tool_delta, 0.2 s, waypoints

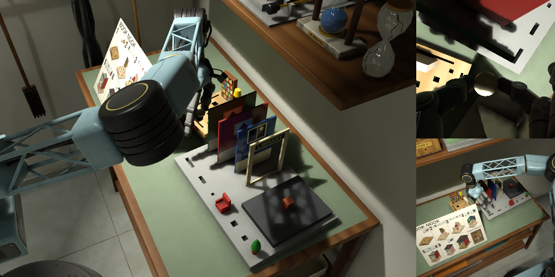R -25 809 915, 7 99 -11, -56 -5 -83, 31, tips 0 -28 176, 30 99 175, 0 26 177, -30 100 175. Base. Camera 973, 0 71 70, 100 0 0

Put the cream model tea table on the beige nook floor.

R458406526503505503486t500509498i500500500m500487496r500500500 B501500500
